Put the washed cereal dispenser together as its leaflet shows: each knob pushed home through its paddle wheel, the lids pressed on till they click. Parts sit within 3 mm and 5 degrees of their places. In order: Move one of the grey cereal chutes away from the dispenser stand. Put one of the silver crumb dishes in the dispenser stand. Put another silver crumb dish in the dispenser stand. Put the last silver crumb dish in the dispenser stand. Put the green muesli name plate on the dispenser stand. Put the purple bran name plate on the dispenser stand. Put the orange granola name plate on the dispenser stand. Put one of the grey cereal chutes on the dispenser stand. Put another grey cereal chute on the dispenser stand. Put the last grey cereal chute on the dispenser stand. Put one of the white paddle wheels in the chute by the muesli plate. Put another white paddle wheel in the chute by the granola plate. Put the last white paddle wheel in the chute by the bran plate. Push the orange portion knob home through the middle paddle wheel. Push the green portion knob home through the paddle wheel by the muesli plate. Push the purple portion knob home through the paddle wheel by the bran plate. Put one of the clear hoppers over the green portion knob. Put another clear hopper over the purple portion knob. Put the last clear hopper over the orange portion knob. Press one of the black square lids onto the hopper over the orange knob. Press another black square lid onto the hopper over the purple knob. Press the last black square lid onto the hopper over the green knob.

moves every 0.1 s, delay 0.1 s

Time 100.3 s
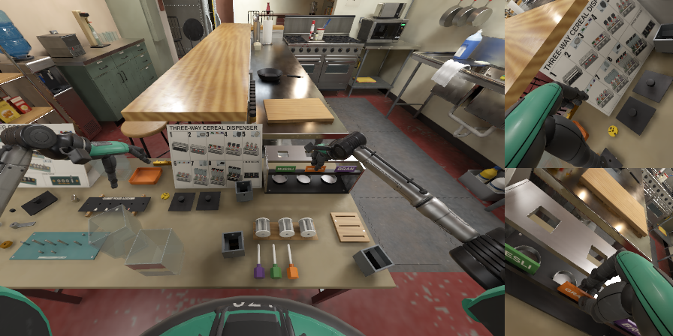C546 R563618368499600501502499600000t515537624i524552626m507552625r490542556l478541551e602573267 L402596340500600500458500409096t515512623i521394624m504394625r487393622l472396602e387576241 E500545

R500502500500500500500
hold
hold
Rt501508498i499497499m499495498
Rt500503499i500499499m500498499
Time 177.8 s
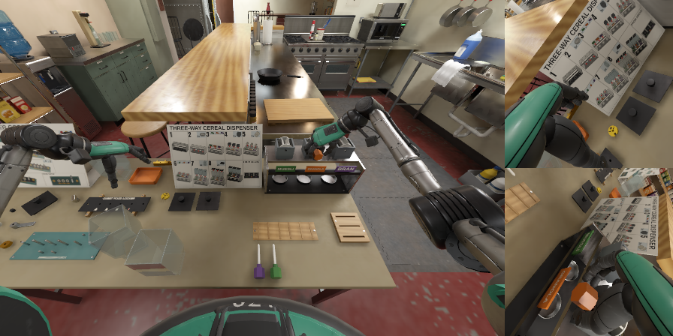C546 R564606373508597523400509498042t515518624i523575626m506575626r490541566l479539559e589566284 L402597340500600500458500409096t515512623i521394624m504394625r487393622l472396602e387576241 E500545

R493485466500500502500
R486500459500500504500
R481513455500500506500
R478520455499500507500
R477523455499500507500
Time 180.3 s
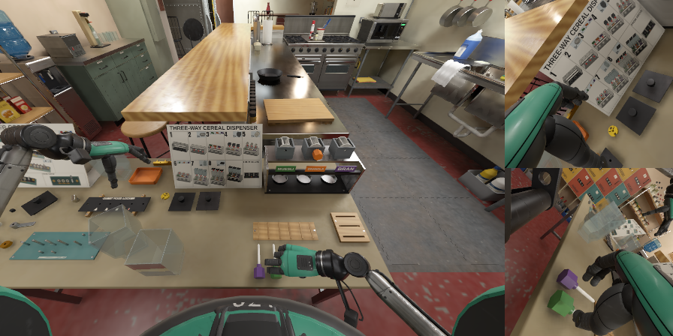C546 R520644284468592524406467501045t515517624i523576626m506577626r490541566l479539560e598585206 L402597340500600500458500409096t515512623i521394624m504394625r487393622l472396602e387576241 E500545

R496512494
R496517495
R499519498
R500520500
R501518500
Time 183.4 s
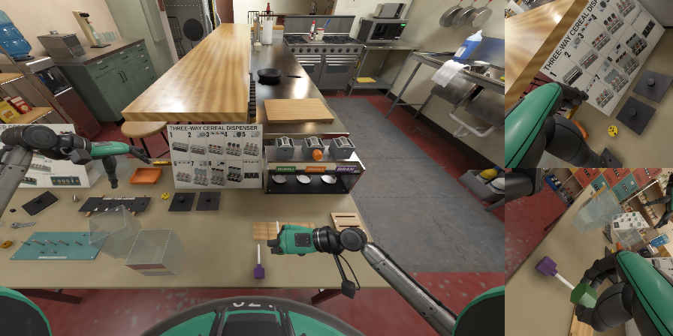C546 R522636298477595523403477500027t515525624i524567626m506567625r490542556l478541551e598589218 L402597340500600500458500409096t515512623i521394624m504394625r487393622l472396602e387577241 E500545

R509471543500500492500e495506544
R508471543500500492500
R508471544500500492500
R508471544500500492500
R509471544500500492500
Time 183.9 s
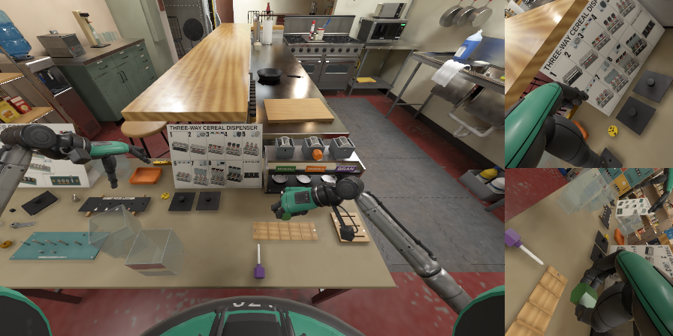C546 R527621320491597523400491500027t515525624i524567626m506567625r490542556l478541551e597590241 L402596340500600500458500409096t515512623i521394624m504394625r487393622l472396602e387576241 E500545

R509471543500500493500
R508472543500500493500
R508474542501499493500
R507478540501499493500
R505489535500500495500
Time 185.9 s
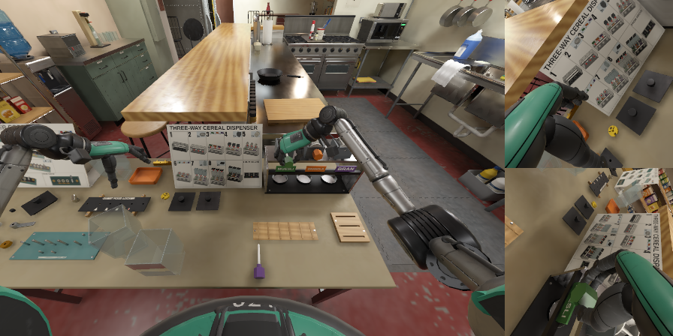C546 R533606364507597522400507501027t515524624i523566626m506566625r490543556l478542551e582576281 L402596340500600500458500409096t515512623i521394624m504394625r487393622l472396602e387576241 E500545

R501499517
R500499514
R501500512
R500500510
R500499509
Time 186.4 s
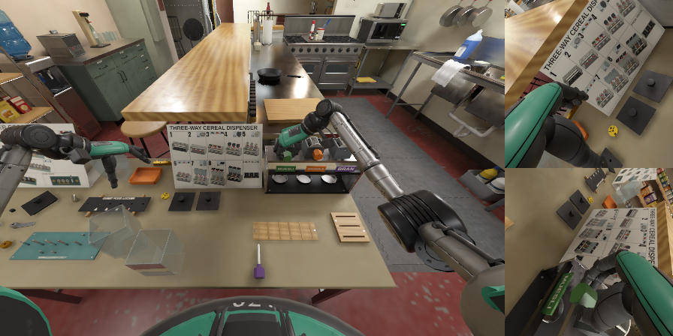C546 R533606371507597522400507501027t515524624i523566626m506566625r489543556l478542551e577572286 L402597340500600500458500409096t515512623i521394624m504394625r487393622l472396602e387576241 E500545

R500499505
hold
hold
Rt501512498i499492498m500495498
Rt500504499i500497499m500498499
Rt500499500i500501500m500501500
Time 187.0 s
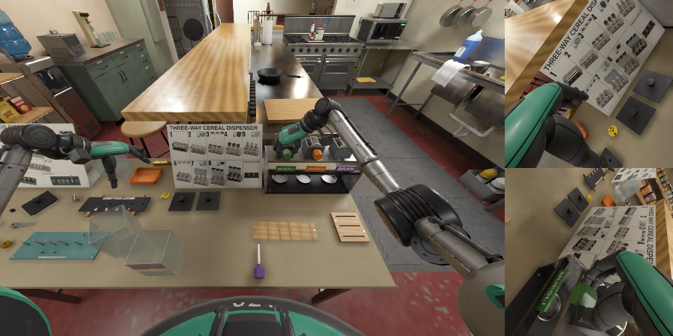C546 R533606374507597522400507501027t515524625i523566626m506566625r489543556l478542551e576570288 L402596340500600500458500409096t515512623i521394624m504394625r487393622l472396602e387576241 E500545

Rt500499500i500501500m500501500
Rt500499500i500502500m500502500
Rt500498500i500502500m500502500
Rt500495500i500507500m500506500r500499501l500499501
R500500500i500507500m500507500r500500503l500500503
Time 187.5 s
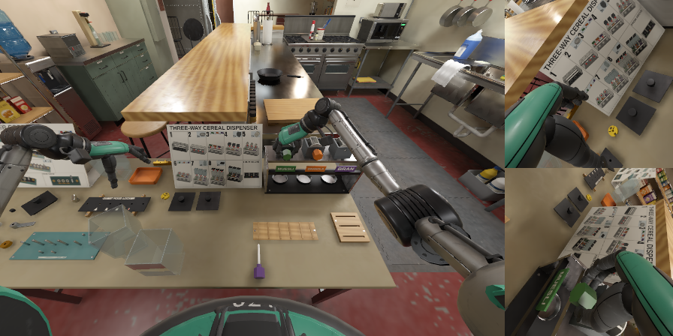C546 R533606374507597522400507501033t514521625i524570626m506569625r489543556l478542551e576570288 L402596340500600500458500409096t515512623i521394624m504394625r487393622l472396602e387576241 E500545

Rt501498500i500505499m500505500r500499504l500499504
Rr500498507l501498506
Rl501498504
Rr500499505l501500502
Ri500499500r500500502l501500501
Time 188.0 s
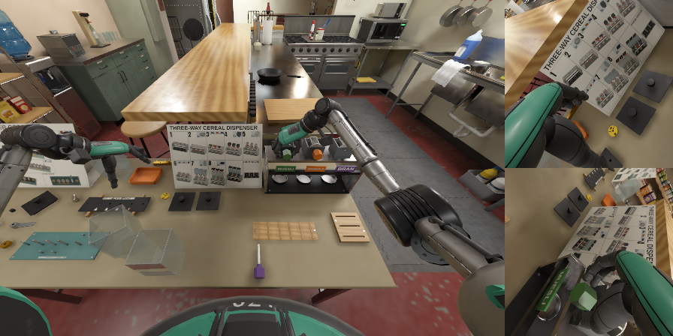C546 R533606374507597522400507501042t515518625i524576625m506575626r490540564l478540558e576570288 L402596340500600500458500409096t515512623i521394624m504394625r487393622l472396602e387576241 E500545

hold
Rr500500501
Rl500499501
hold
R500497498
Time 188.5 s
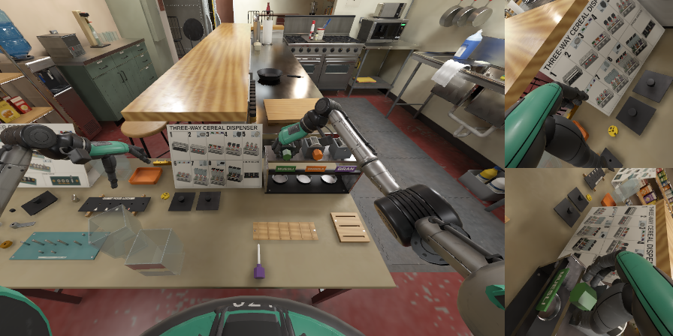C546 R533606374507597522400507501042t515518625i524575625m506575626r490540566l479539559e576570288 L402596340500600500458500409096t515512623i521394624m504394625r487393622l472396602e387576241 E500545

R500487489
R499478477t500498500i500502500m500501500
R496485464500500503500
R491501455500500505500t500499500m500501500
R488516450499500506500
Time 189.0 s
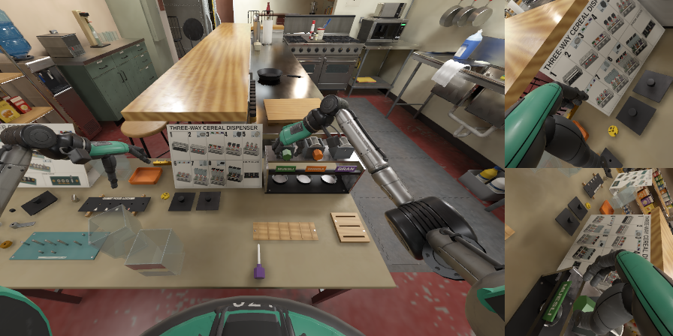C546 R531600363505597523400505501045t515517625i524577625m506576626r490540566l478539559e581574283 L402597340500600500458500409096t515512623i521394624m504394625r487393622l472396602e387576241 E500545

R486523449499500507500
R485526450499500507500
R485526450500500507500
R484526450500499508500e508521453
R485526450499499508500
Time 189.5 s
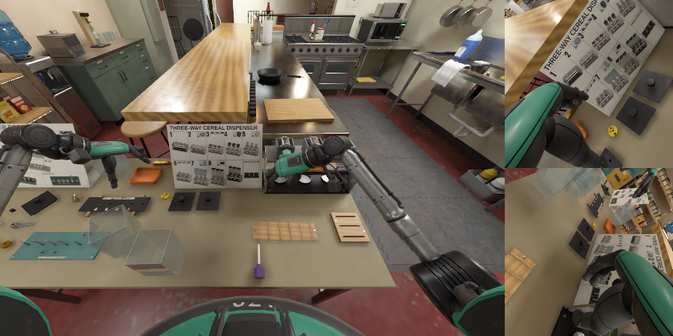C546 R524611338494597523400494501045t515517625i524577625m506577626r490540566l478539559e589587262 L402597340500600500458500409096t515512623i521394624m504394625r487393622l472396602e387576241 E500545

R485525450499500507500
R485525450500500507500
R485526450500499507500
R486526451500499507500
R485525451500500507500e502500452
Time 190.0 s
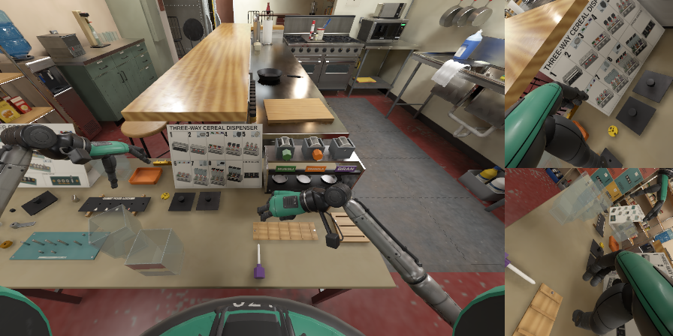C546 R515625313481595523402481500045t515517625i524577625m506577626r490540566l478539559e593593238 L402597340500600500458500409096t515512623i521394624m504394625r487393622l472396602e387576241 E500545

R485525451500500507500e500498452
R485526451500500507500
R486526453500500507500
R489528464500500505500
R493528477500500503500
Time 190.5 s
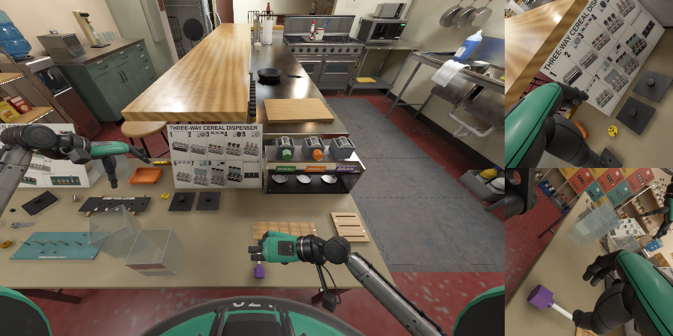C546 R508637288470592524405469501045t515517625i524577625m506577626r490540566l478539559e594591214 L402597340500600500458500409096t515512623i521394624m504394625r487393622l472396602e387576241 E500545

R496519489
R499508497
hold
hold
R498505497499499501500
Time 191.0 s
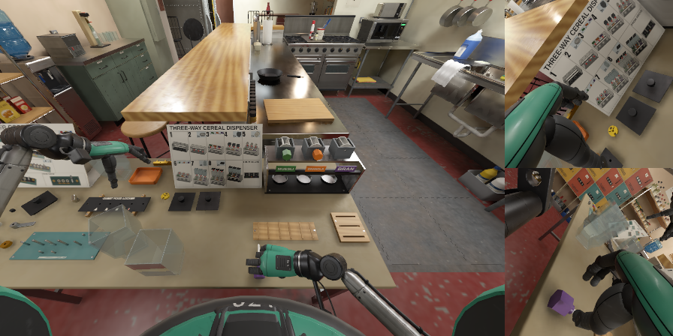C546 R506644284469592524405467501045t515517625i524577625m506577626r490540566l478539559e593590210 L402597340500600500458500409096t515512623i521394624m504394625r487393622l472396602e387576241 E500545

R496511494
R497517495
R499519498e492504498
R500520500
R500519500
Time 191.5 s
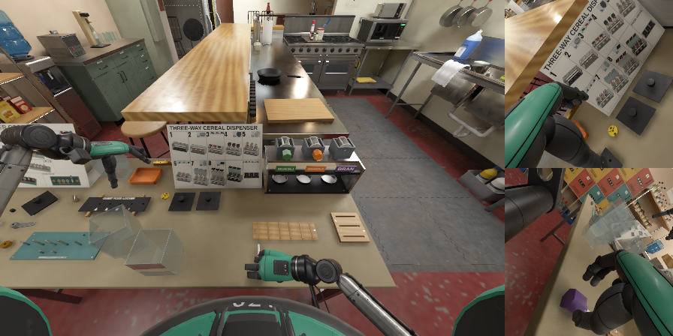C546 R505651283467592523406466500045t515517625i524577625m506577626r490540566l478539559e591591210 L402597340500600500458500409096t515512623i521394624m504394625r487393622l472396602e387576241 E500545

R500512500
hold
hold
Rt500506500i500495500m500494500
Rt500511500i500489500m500488500
Rt500512500i500488500m500487500
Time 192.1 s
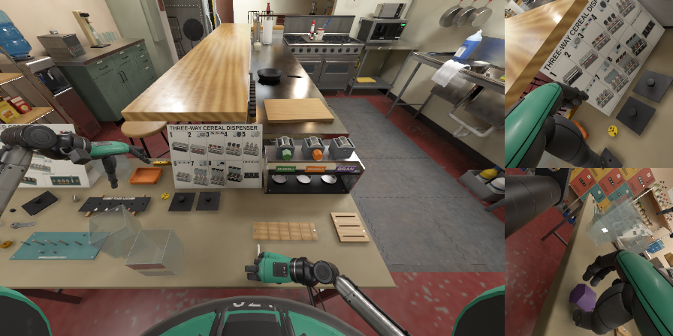C546 R505655283468592523406467500042t515519625i524576625m506575626r490540566l478539559e589592210 L402597340500600500458500409096t515512623i521394624m504394625r487393622l472396602e387576241 E500545

R500500500t500505500i500493500m500494500
Rt501504499i500499500m500499499
Rt501510497i499498499m500497498r500500498l501501499
Rt502515496i499495498m500494497r500500497l501501497
Ri499493498m500492497
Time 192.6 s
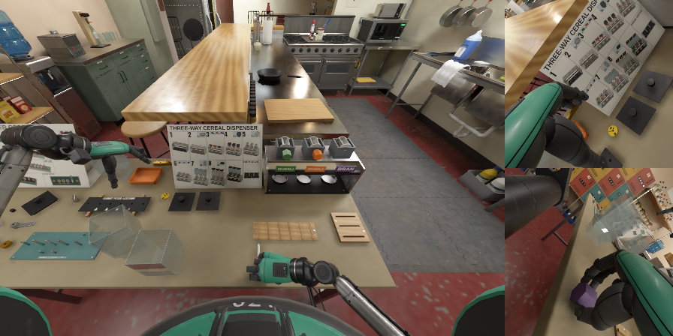C546 R505655283467592523406466500028t515525625i524569626m506568626r490540566l479539559e589593210 L402597340500600500458500409096t515512623i521394624m504394625r487393622l472396602e387576241 E500545

Rt501515496i499491498m500491497r500500497l501500498
Rr500500497l500500498
Rl500500498
Ri499492498r500500497l500500498
hold
R500493500r500501497l500501498
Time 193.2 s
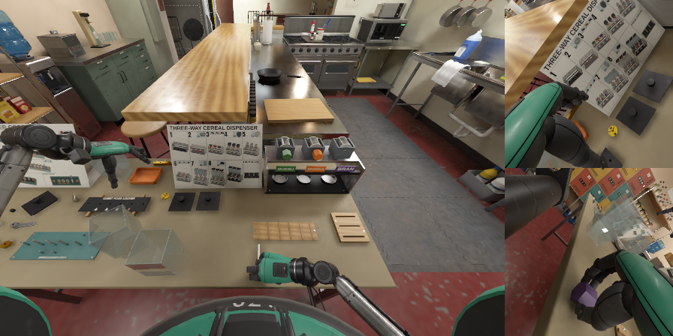C546 R505656282467592523406467500027t515526624i524569625m507567626r490540560l479540554e589592210 L402597340500600500458500409096t515512623i521394624m504394625r487393622l472396602e387576241 E500545

R500482500
R505473504500500499500
R513470510500500498500r500501498l500501498
R524472518500500497500
R533475525500500496500
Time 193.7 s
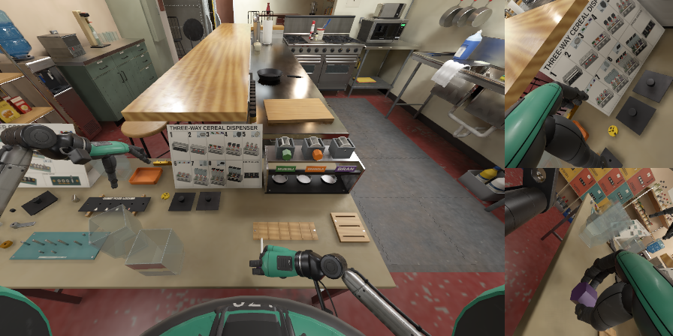C546 R509645285469592523405468500027t515526624i524568625m507567626r490541557l478541551e593590211 L402597340500600500458500409096t515512623i521394624m504394625r487393622l472396602e387576241 E500545

R538478530500500495500r500502499e517492517
R540480532500500495500
R540480531499500495500
R540480531499500494500
R540480531500500494500
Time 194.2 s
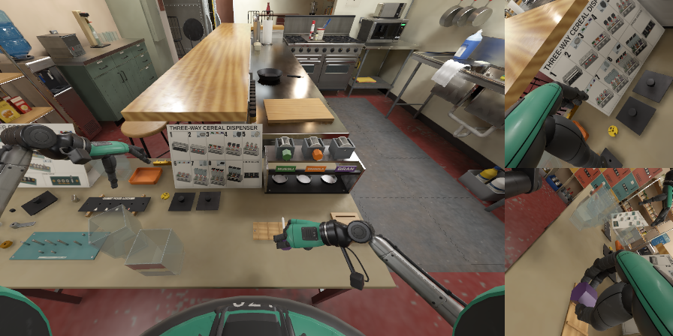C546 R529634300477595523403477500027t515526624i524568625m507567626r490543556l478542551e602585219 L402597340500600500458500409096t515512623i521394624m504394625r487393622l472396602e387576241 E500545

R540480531500500495500
R540480531500500495500
R540480531500500494500
R540480531500500494500
R540480531500500494500
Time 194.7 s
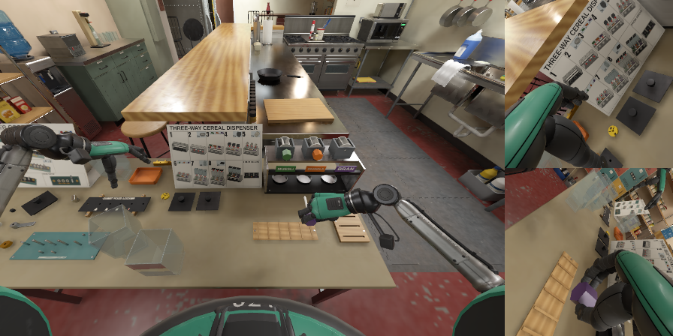C546 R549624316487597522401486500027t515526624i524568625m507567626r490543556l478542551e609580230 L402597340500600500458500409096t515512623i521394624m504394625r487393622l472396602e387576241 E500545

R540480530500500494500
R540480530500500494500
R540480530500501495500
R540480531500501495500
R541480531500500494500
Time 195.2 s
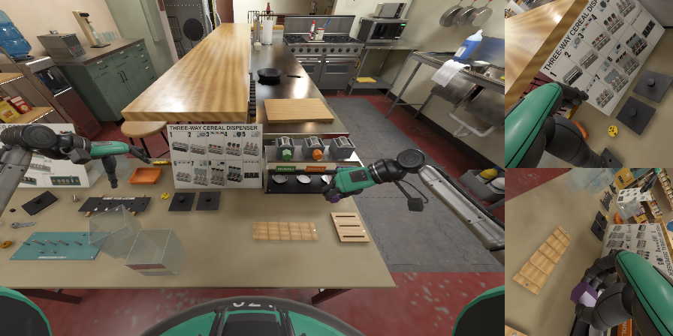C546 R570614331495597522400495500027t515526624i524568625m507567626r490543556l478542551e612574242 L402597340500600500458500409096t515512623i521394624m504394625r487393622l472396602e387576241 E500545

R541480531500500494500
R539481530500500494500
R537482530500500494500
R530488529500500495500
R518499527
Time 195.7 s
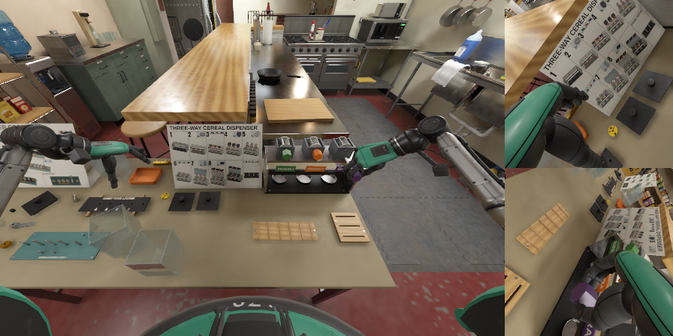C546 R591605347505597522400505500027t515526624i524568625m507567626r490543556l478542551e611568257 L402597340500600500458500409096t515512623i521394624m504394625r487393622l472396602e387576241 E500545

R507505520
R502504511
hold
hold
hold
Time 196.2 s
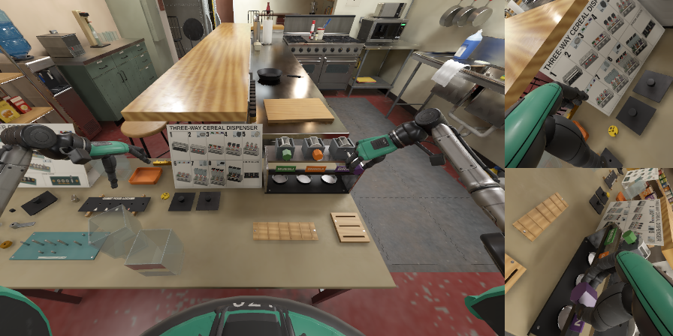C546 R594606354506597522400506500027t515526624i524568625m507567626r490543556l478542551e607566266 L402597340500600500458500409096t515512623i521394624m504394625r487393622l472396602e387576241 E500545

hold
R499500503500499499500
R499500507500497498500
R499500512500497498500
R500500515
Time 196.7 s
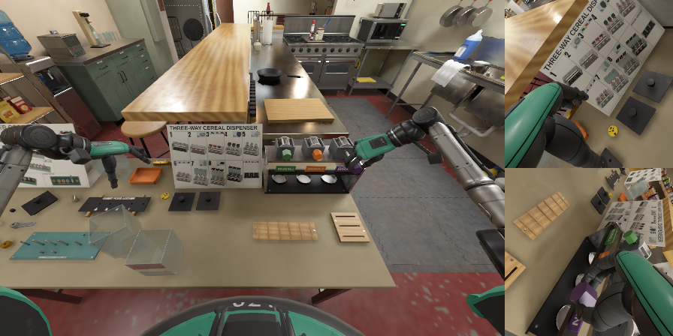C546 R594606356507597522400508497027t515526624i524568625m507567626r490543556l478542551e607566268 L402597340500600500458500409096t515512623i521394624m504394625r487393622l472396602e387576241 E500545

R500500517
R500500517
R500500517
R500499517
R500499517
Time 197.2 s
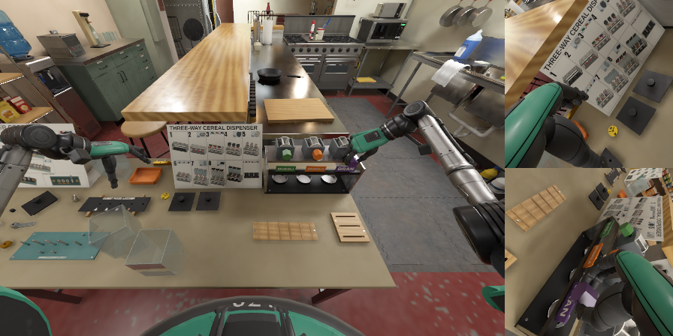C546 R594606364507597522400508497027t515526624i524568625m507567626r490543556l478542551e601563277 L402597340500600500458500409096t515512623i521394624m504394625r487393622l472396602e387576241 E500545

R500500516
R500500515
R501500513
R501499511
R500500508
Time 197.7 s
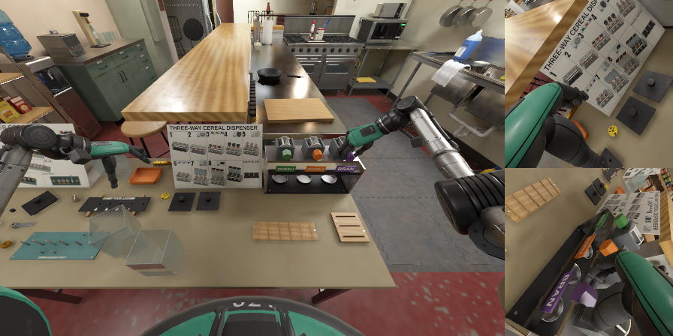C546 R594606372507597522400508497027t515526624i524568625m507567626r490543556l478542551e594557286 L402597340500600500458500409096t515512623i521394624m504394625r487393622l472396602e387576241 E500545

R500500505
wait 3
Rt501507498i500496499m499495498
Rt500499500i500499500m500499500
Ri500501500m500501500
Rt500499500i500502500m500502500
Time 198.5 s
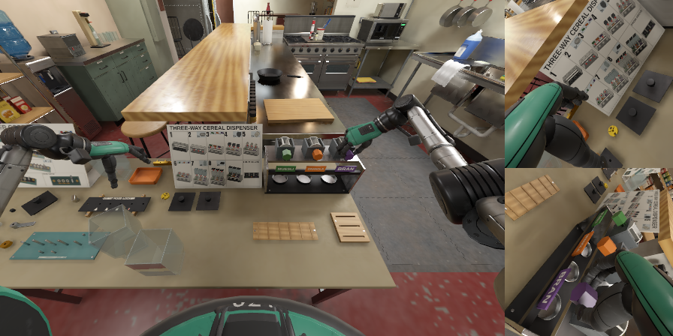C546 R594606374507597522400508496028t515525624i524568625m507567626r490543556l478542551e592554289 L402597340500600500458500409096t515512623i521394624m504394625r487393622l472396602e387576241 E500545

Rt500499500i500503500m500503500
Rt500498500i500503500m500503500
Rt500495500i500505500m500506500r500498504l500499503
hold
Rr500498507l501498506
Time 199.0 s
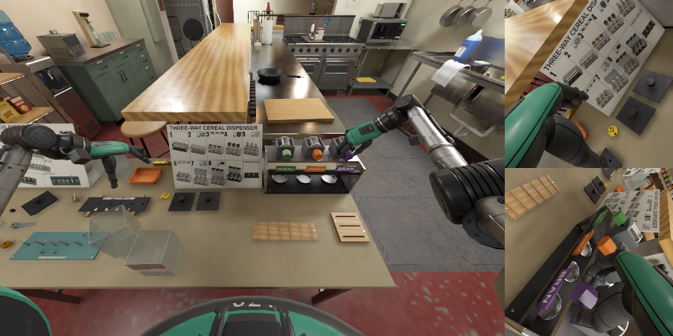C546 R594606374507597522400508497036t515522624i524573626m507573626r490542557l478541551e592553289 L402597340500600500458500409096t515512623i521394624m504394625r487393622l472396602e387576241 E500545

Rl501499503
Rr500500504
Rr500500502l500500502
Rr500500502
Rr500500502
Rl500500502
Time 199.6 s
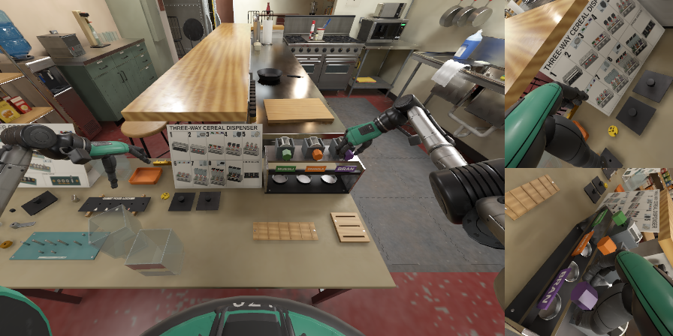C546 R594606374507597522400508497042t515519624i524576626m507576626r490540565l478539558e592553289 L402597340500600500458500409096t515512623i521394624m504394625r487393622l472396602e387576241 E500545

Lt500501500i500498500
Lt500507497i500492496m500495498r500498499
Rl501500500 Lt498514492i500486492m500487492r500491495l500495497
Lt500519488i500481487m500485489r500485491l499491494
Lt500516488i500482486m500486489r500485489l498484486
Lt501510491m500491493r500486489l498484485
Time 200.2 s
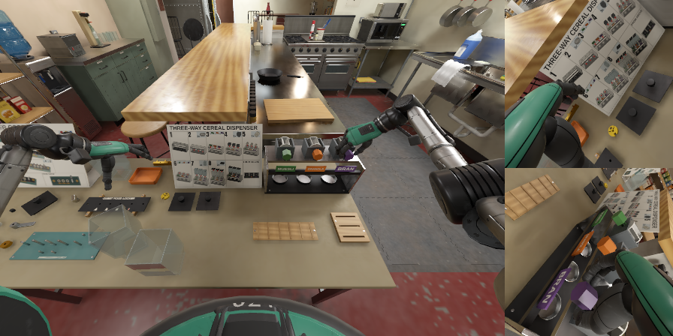C546 R594606374507597522400508497042t515519624i524576626m507576626r490540566l479539559e592553289 L402597340500600500458500409096t515529614i521379616m504380616r487381615l471389598e387576241 E500545

Li500494494m500492494r500491492
Lt500502497r500494495
Lr500498498l499497497
R500493495
R500481485
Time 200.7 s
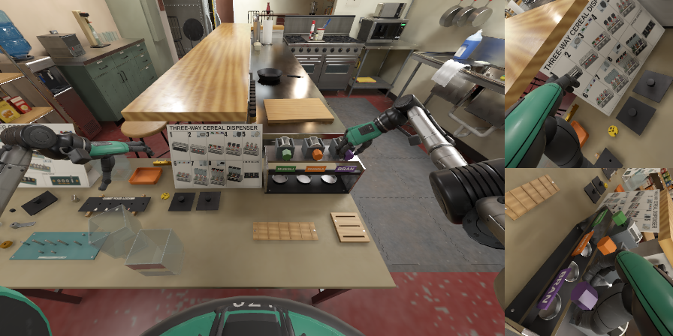C546 R594606374507597522400508497042t515519624i524576626m507576626r490540566l479539559e592553289 L402597340500600500458500409096t515536606i521370607m504370608r487369605l469376584e387576241 E500545

R501477477500503501500
R501482475499509502500
R501491479498514503500
R500497484497517503500
R500501487497519504500
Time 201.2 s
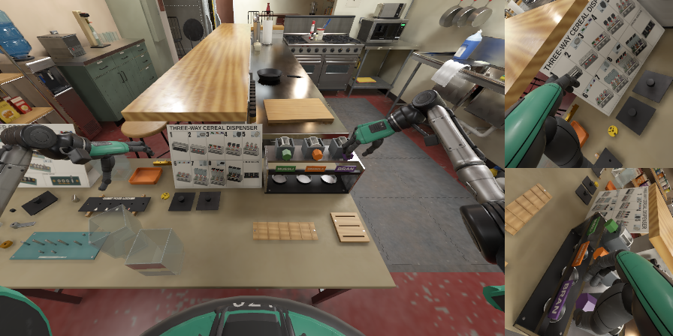C546 R594598364508598520401506510042t515519624i524576626m507576626r490540566l479539559e602562276 L402596340500600500458500409096t515537606i521370607m504370608r487369604l469375583e387576241 E500545

R500502487497519504500
R501502487497518503500
R501502487497518503500
R501502487498518503500
R501502487498519504500e512503476
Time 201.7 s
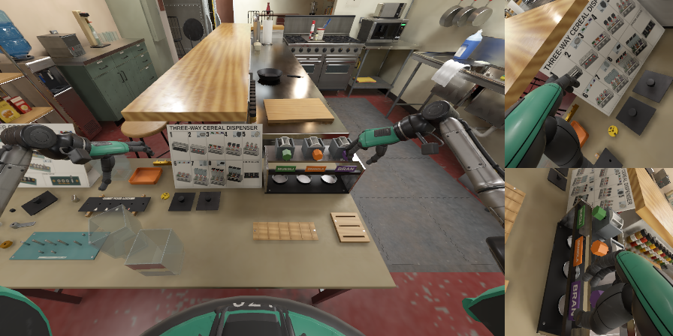C546 R594599357508599512409502542042t515519624i524576626m507576626r490540566l479539559e608567264 L402597340500600500458500409096t515537606i521370607m504370608r487369604l469375583e387576241 E500545

R501502487498519504500
R501502487497518503500
R501503487497518503500
R501502488497518503500
R502502487498518503500
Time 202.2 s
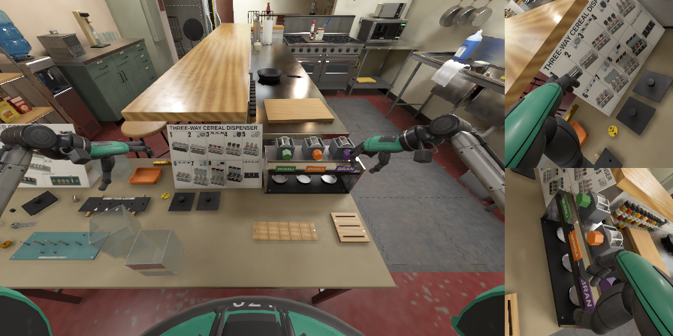C546 R595600350505600505428500570042t515519624i524576626m507576626r490540566l479539559e614568252 L402597340500600500458500409096t515537606i521370607m504370608r487369604l469375583e387576241 E500545

R501502487498518503500
R501502487497519503500
R501502487497519504500
R501502490498514503500
R501501495499507501500
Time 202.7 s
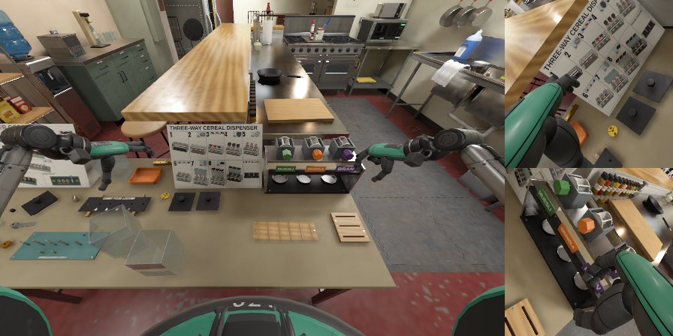C546 R596601343500600500455500589042t515519624i524576626m507576626r490540566l479539559e617567242 L402597340500600500458500409096t515537606i521370607m504370608r487369604l469375583e387576241 E500545

hold
hold
hold
B500502500
B500508500
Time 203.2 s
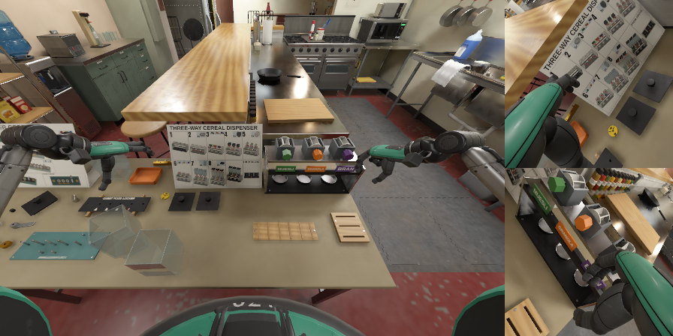C546 R596601342500600499458501591042t515519624i524576626m507576626r490540566l479539559e617567240 L402597340500600500458500409096t515537606i521370607m504370608r487369604l469375583e387576241 E500545

B500516500
B500525500
B500533500
B499541500
B499546500
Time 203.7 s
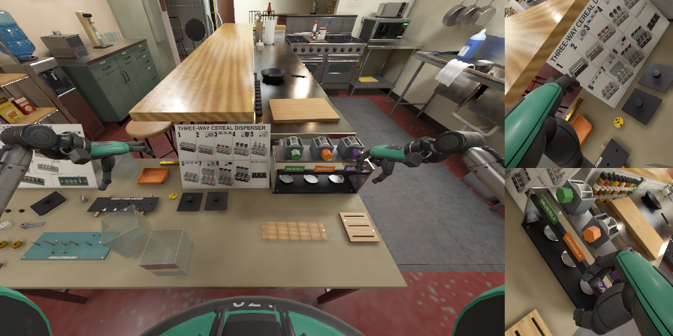C546 R596602342500600499457501590042t515519624i524576626m507576626r490540566l479539559e619567240 L402596340500600500458500409096t515537606i521370607m504370608r487369604l469375583e389576241 E500545

B499551500
B500555500
B500559500
B500560500
B499559500
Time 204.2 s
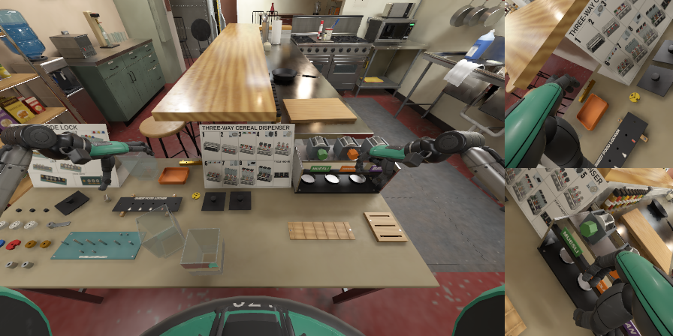C546 R596602342500600499457501590042t515519624i524576626m507576626r490540566l479539559e620567240 L402596340500600500458500409096t515537606i521370607m504370608r487369604l469375583e390576241 E500545

B499557500
B499555500
B500550500
B500544500
B500537500
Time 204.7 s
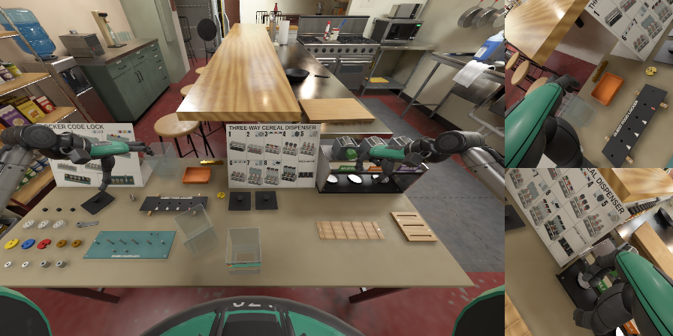C546 R596601343500600499457501590042t515519624i524576626m507576626r490540566l479539559e620567240 L402597340501600500458500409096t515537606i521370607m504370608r487369604l469375583e390576241 E500545

B499531500
B500522500
B500513500
hold
hold
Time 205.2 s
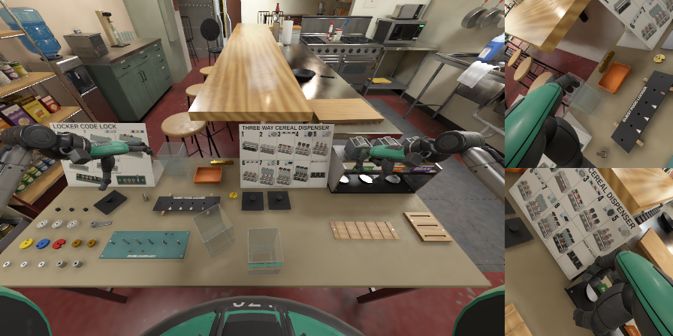C546 R596601343500600499457501590042t515519624i524576626m507576626r490540566l479539559e619567240 L402597340501600500458500409096t515537606i521370607m504370608r487369604l469375583e389576241 E500545

hold
hold
hold
hold
hold
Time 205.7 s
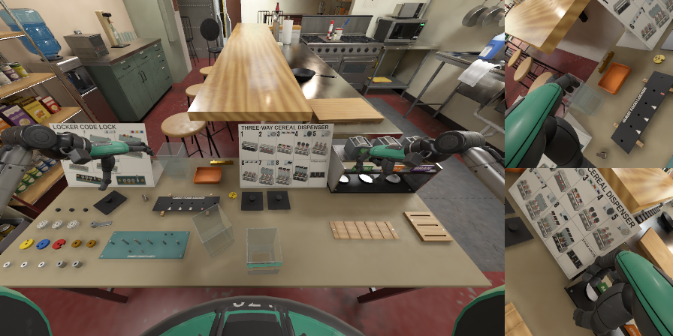C546 R596601342500600499457501590042t515519624i524576626m507576626r490540566l479539559e617567240 L402597340500600500458500409096t515537606i521370607m504370608r487369604l469375583e387576241 E500545

hold
hold
hold
L500503520500495500500t500498502i500503502m500502502r500501501l501501501
L500506540500490500500t500493507i500508507m500507506r500507506l502505507
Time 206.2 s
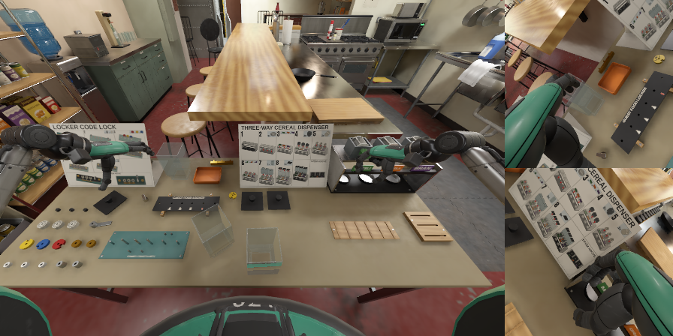C546 R596602342500600499457501590042t515519624i524576626m507576626r490540566l479539559e617567240 L402597341500600500458500409096t515536606i521370607m504370608r487369605l469375583e387576241 E500545

L501507552500488500500t500488510i500512510m500512510r500512510l502509510
L502508553501488500500t500490508i500512509m500512509r500512509
L503507552501487500500t500492506i500507505m500506504l501509508
L503507551501487500500t500495503i500505503m500505503r500505503l501504504
L502507551501487500500t500496502i500503502r500503503l500504503
